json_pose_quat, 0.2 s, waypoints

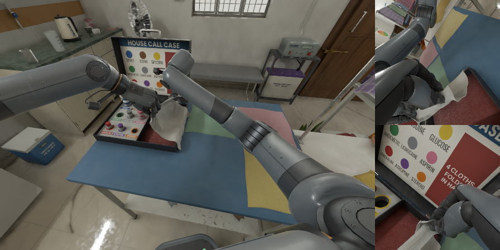R 725 -70 139, 5 14 -99, 98 -19 2, 0, tips 16 37 124, 24 48 124, 6 47 125, -14 43 56. L 549 39 175, 31 -11 -94, 27 96 -2, 0, tips 17 -41 124, 24 -53 125, 6 -51 126, -14 -43 56. Base. Head -11 46. Camera 129 -16 521, 68 -14 -72, -20 -98 0
{"right": {"position": [0.725, -0.070, 0.139], "rotation": [0.038, -0.768, -0.636, -0.063], "gripper": 0.000, "thumb": [0.016, 0.037, 0.124], "index": [0.024, 0.048, 0.124], "middle": [0.006, 0.047, 0.125], "ring": [-0.014, 0.043, 0.056]}, "left": {"position": [0.549, 0.039, 0.175], "rotation": [0.163, 0.134, 0.977, -0.033], "gripper": 0.000, "thumb": [0.017, -0.041, 0.124], "index": [0.024, -0.053, 0.125], "middle": [0.006, -0.051, 0.126], "ring": [-0.014, -0.043, 0.056]}, "base": [0.000, 0.000, 0.000], "head": [-0.200, 0.799]}

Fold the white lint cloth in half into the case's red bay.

{"right": {"position": [0.730, -0.057, 0.126], "rotation": [0.037, -0.769, -0.635, -0.064], "thumb": [0.018, 0.056, 0.118], "index": [0.023, 0.041, 0.121], "middle": [0.006, 0.040, 0.121], "ring": [-0.013, 0.043, 0.056]}, "left": {"position": [0.553, 0.053, 0.161], "rotation": [0.163, 0.134, 0.977, -0.032], "thumb": [0.019, -0.059, 0.117], "index": [0.023, -0.044, 0.122], "middle": [0.006, -0.040, 0.120], "ring": [-0.013, -0.042, 0.057]}}
